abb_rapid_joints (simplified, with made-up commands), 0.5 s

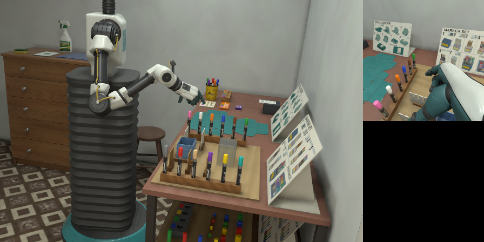R joints -2 28 132 39 -71 44, 438 -203 260, 15 58 -80, 98 -16 7, 72, tips 15 -12 123, 15 105 124, 6 43 74, -10 40 67, -22 39 60. Torso joints 455. Base. Camera 411 -1879 731, -1 95 -32, 100 3 7
MoveAbsJ [-2.2,28.3,132.3,38.7,-71.4,43.9], v10, fine, tool0;
g_MoveTo 71.7;
Set_thumb [15.1,-12.3,123.0];
Set_index [15.4,105.3,123.8];
Set_middle [6.0,43.4,74.0];
Set_ring [-10.2,39.8,66.6];
Set_little [-21.6,38.9,60.2];
Set_torso [454.5];
Set_base [0.0,0.0,0.0];

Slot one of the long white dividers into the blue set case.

MoveAbsJ [-6.5,17.0,133.3,29.4,-71.6,45.2], v100, fine, tool0;
g_MoveTo 71.9;
Set_thumb [14.9,-12.0,123.1];
Set_index [15.8,105.6,124.2];
Set_middle [6.0,43.4,73.9];
Set_ring [-10.4,40.0,67.0];
Set_little [-21.4,38.9,60.0];
